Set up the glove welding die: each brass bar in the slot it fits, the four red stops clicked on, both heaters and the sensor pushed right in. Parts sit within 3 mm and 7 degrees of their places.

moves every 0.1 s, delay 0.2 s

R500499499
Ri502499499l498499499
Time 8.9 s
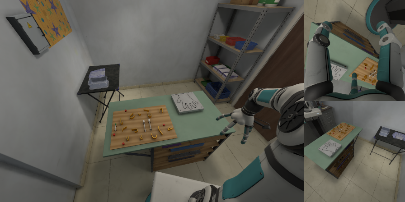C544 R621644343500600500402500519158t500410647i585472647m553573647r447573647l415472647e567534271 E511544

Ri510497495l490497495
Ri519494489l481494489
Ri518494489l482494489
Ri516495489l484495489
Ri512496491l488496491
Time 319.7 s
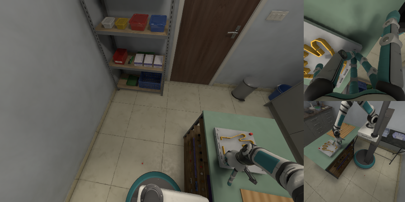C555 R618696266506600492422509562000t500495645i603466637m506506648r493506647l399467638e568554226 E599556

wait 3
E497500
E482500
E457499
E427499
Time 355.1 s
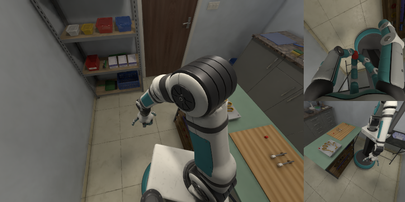C554 R489686337500600500544500410011t500486646i589471645m509512646r493510646l411471645e524540289 E512554

Rt502514492 B499500429
Rt502514492 B500501425
Rt502514492 B500501423
Rt502514492 B500501421
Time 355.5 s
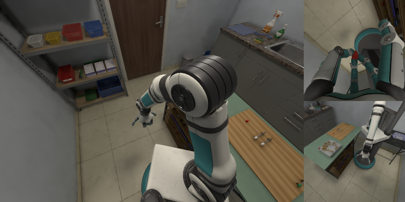C554 R489686337500600500544500410011t500486646i589471645m509512646r493510646l411471645e523540289 E512554

Rt502514492 B500500419
Rt502514492 B500500418
R501499499t502514492 B500500418
Rt502514492 B500501419
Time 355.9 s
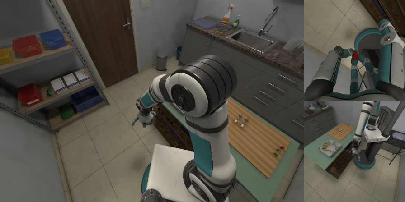C554 R489686337500600500544500410011t500486646i589471645m509512646r493510646l411471645e523540289 E512554

Rt502514492 B499501420
Rt502514492 B499501422
Rt502514492 B500500425
Rt502514492 B500500429
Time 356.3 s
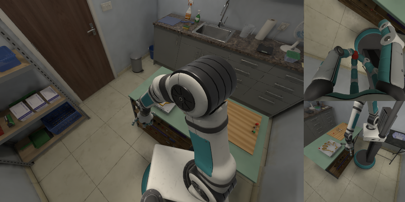C554 R489686337500600500544500410011t500486646i589471645m509512646r493510646l411471645e523540289 E512554

Rt502514492 B500500433
Rt502514492r502495498 B500501437
Rt502514492 B500501442
Rt502514492m493485491 B500500447
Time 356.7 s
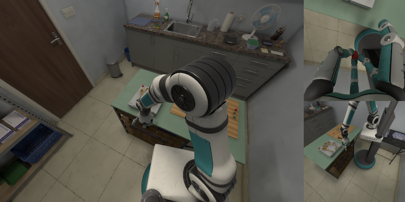C554 R489686337500600500544500410011t500486646i589471645m509512646r493510646l411471645e523540289 E512554

Rt502514492 B500500453
Rt502514492 B500500460
Rt502514492 B500500467
Rt502514492 B500500474
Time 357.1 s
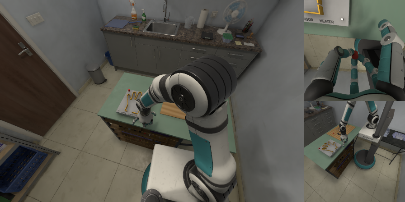C554 R489686337500600500544500410012t500486646i589471645m509512646r492510646l411471645e524540289 E512554

Rt502514492 B500500481
Rt502514492 B500500489
Rt502514492
Rt502514492
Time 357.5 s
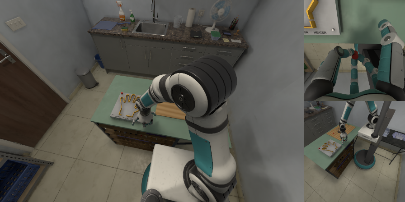C554 R489686337500600500544500410012t500486646i589471645m509512646r492510646l411471645e524540290 E512554

Rt502514492
Rt502514492
Rt502514492
Rt502514492
Rt502513492
Rt502513492
Rt502513492r502495497
Rt502513492
Rt502516490m492483489r504493495
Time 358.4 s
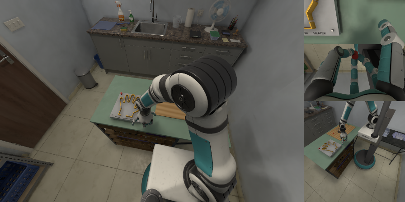C554 R489686337500600500544500410012t500486646i589471645m509512646r492510646l411471645e524540290 E512554

R500499499500502500500t502518489m491482488r505491495
R500499500500506500500t502518489r505491495
R499499502500513500500t502518489m490482487
R497499504500521500500t502518489
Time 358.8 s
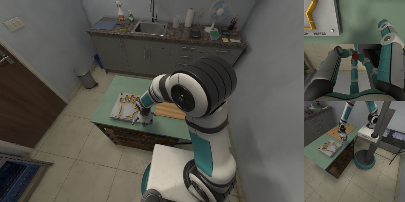C554 R489686337500600500541500409011t500486646i589471645m509512646r493510646l411471645e524540290 E512554

R495499505499530500500t502519488m490481487r505491494
R495499505499535501500t502522486m489479485r507489493
R495499506499537501500t502524484m487478483r508487491
R494499507499538500500t502525483m487477482r509486490
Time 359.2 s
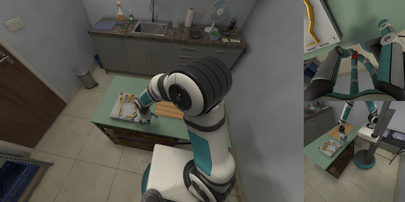C554 R487686339500600499505499400011t500486646i589471645m508512646r493510646l411471645e524541291 E512554

R494499507499538500500t502524482r508486490
R494499506500538501500t502524483
R494500506500538501500t502524483
R494499506500538501500t502524483
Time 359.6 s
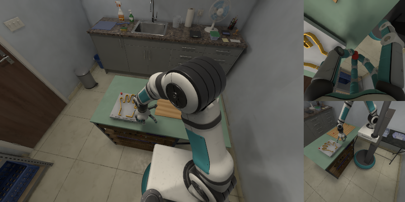C554 R484686342499600498449498414010t500487646i589471645m508512646r494510645l411471645e522542293 E512554

R495499506500538501500t502524483
R494499506500538502500t502524483m487476481
R494499506500538502500t502524483
R494499506500538501500t502524483
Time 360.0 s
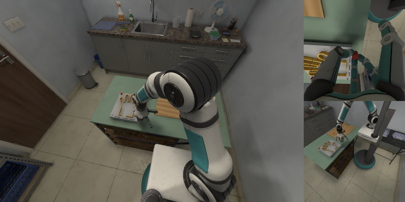C554 R481686346496600500410497457010t500487646i589471645m508512646r494509645l411471645e521543295 E512554

R494499506500538501500t502524483
R494499506501538501500t502524483r507487491
R494499506501537501500t502524483
R494499506501535501500t502524483
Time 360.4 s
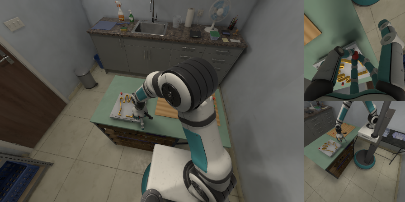C554 R478686349495600502401495514010t500487646i589471645m508512646r494509645l411471645e520544295 E512554

R495499505501533501500t502523483
R496499504501530501500t503523483
R497499503500524500500t503524483
R498499503500519500500t503524484m486476481
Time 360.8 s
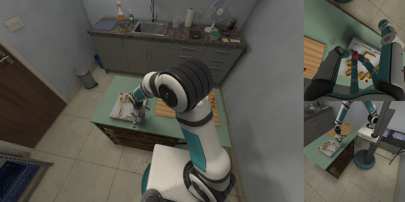C554 R475686352496600506422493562010t500487646i589471645m508512646r493509645l411471645e519545296 E512554

R498501502501514500500t503523484
R499505501501508500500t503523484
R500512500500504500500t503522485m488478483r505489493l500500501
R500518499500502501500t503517489i499500501m490481487r503493496l501500501
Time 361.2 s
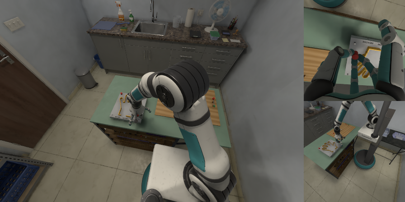C554 R474687353498600507441493580010t500487646i589471645m508512646r493509645l411471645e517547297 E512554

R500520499t503518489
R501519499t503518489l501500500
R501512499t503518489
R501506499t503518489
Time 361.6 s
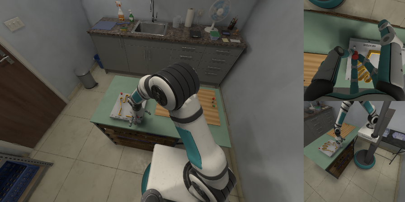C554 R473695353498600507443493582011t500486646i589471645m508512646r493510646l412471645e514551300 E512554

Rt503518489i501500499l499500500
Rt503518489
Rt503518488
Rt503518488
Rt503518488
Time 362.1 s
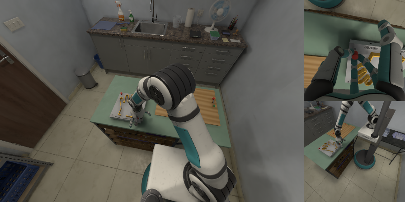C554 R474698354498600507443493582011t500486646i589471645m508512646r493510646l411471645e513553302 E512554

Rt502518488
Rt502518489
Rt502518489
Rt502518489m491480486r503493496
Rt502518488
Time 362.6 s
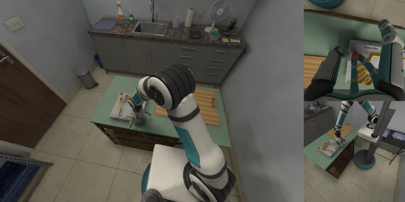C554 R474698354498600507443493582011t500486646i589471645m508512646r493510646l411471645e513553302 E512554

Rt502518488
Rt502518488
R501499498t502518488
R502499498t502518488
